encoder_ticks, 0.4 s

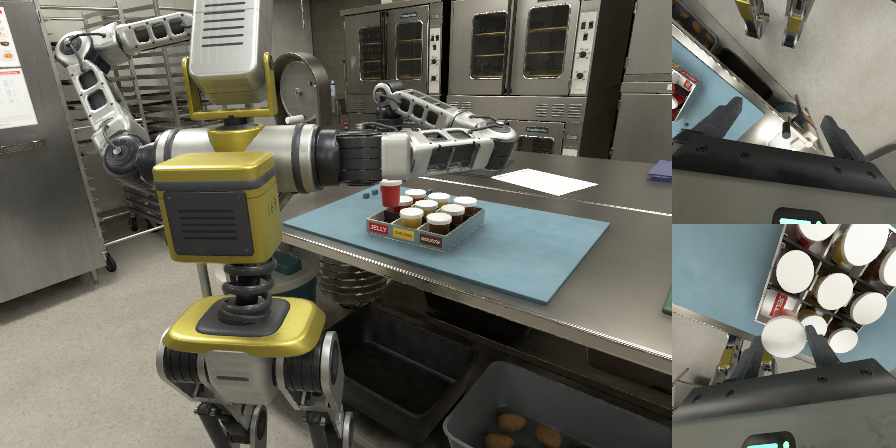R joints 81 61 -62 118 -85 110 51, 375 -259 169, -1 -1 -100, 10 -100 1, 58. L joints 145 38 -94 115 -38 98 -100, 256 114 347, 0 0 -100, 0 100 0, 110. Torso joints 433. Base. Camera -714 -312 465, 92 17 -36, 16 -99 -6
2964,2737,1344,3385,1084,3303,2629,58,3697,2481,980,3358,1617,3167,908,110,433,0,0,2048

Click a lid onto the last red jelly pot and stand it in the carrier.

2978,2716,1310,3376,1076,3279,2640,48,3697,2482,980,3360,1616,3166,908,110,434,0,0,2048
